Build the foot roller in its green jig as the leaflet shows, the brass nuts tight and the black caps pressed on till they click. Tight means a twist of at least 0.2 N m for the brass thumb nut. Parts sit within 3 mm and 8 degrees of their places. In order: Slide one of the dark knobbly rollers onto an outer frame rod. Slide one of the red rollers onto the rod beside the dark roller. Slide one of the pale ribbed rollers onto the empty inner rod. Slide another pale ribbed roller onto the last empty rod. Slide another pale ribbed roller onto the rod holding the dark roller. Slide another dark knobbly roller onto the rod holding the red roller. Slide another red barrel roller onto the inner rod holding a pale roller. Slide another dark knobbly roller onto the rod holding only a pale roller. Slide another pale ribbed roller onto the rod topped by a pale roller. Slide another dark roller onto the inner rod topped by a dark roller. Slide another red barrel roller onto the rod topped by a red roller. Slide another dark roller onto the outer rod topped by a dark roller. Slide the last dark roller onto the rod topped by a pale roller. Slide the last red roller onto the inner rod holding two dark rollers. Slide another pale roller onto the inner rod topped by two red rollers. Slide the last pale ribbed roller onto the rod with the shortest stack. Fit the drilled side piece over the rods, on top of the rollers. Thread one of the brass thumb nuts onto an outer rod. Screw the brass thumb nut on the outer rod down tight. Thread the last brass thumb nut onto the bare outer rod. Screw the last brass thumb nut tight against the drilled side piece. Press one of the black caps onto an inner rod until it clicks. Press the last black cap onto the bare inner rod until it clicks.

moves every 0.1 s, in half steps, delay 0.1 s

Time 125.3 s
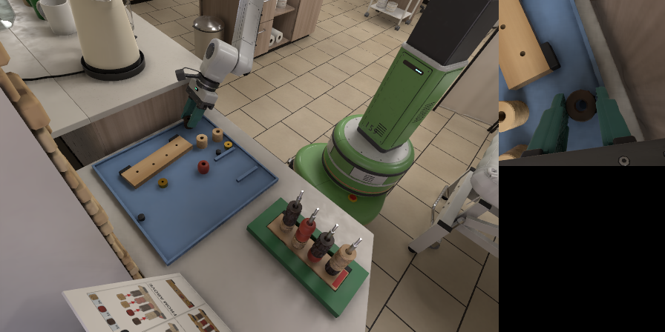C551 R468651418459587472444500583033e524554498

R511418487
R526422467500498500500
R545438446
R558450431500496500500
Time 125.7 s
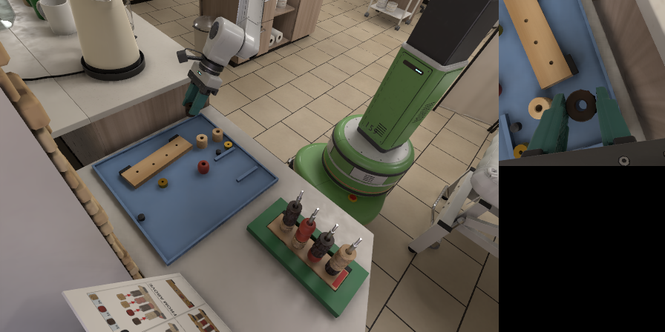C551 R472637413459587471443500582033e523545499

R564458425
R566460421500496500500
R566460419
R564458421500496500500
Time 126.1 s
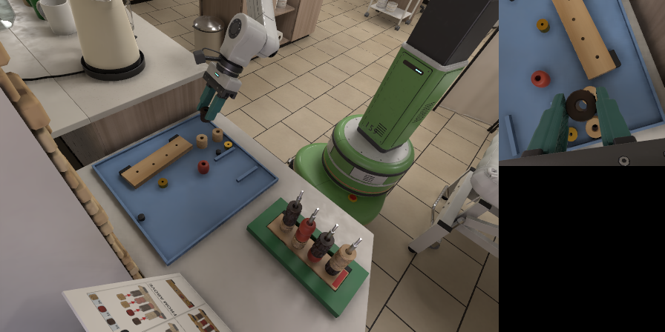C551 R488627395460587470441500581033e516543491

R566460421e463508442
R566460421500496500500e463512432
R566460419e459506418
R566460419500496500500e459498411
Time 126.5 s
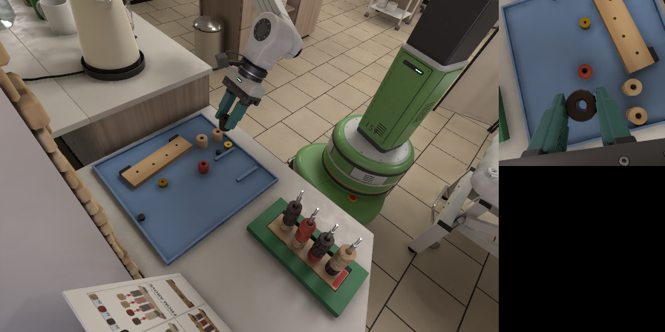C551 R500619380460586469439500579033e510545481

R566464421500496500500e464502405
R566468419500496500500
R569470418500496500500
R569474418500496500500
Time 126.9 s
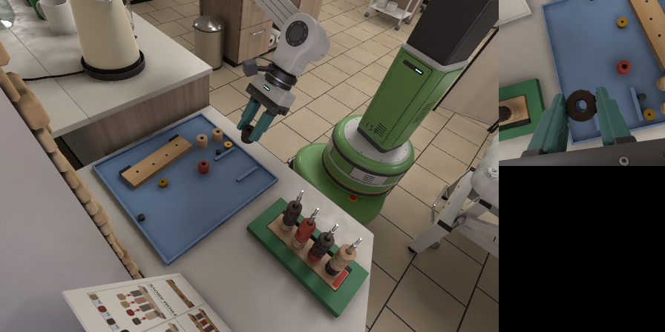C551 R516611361461586468437500578033e501545455

R569478418500496500500
R570482416500496500500
R570486416
R572490417500496500500
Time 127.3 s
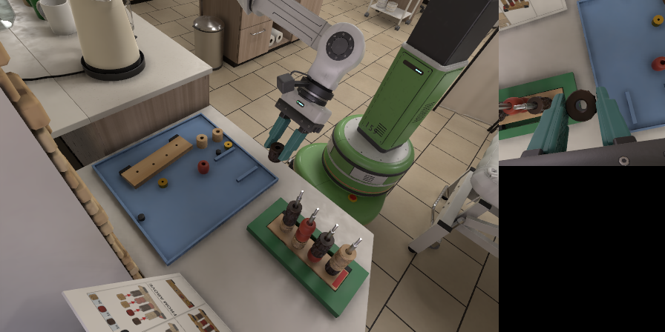C551 R528608346462587467435500576033e499547435

R572494417e522498378
R570498414500496500500e530492379
R570500414498496499500e535494389
R572500417498496499500e543506396
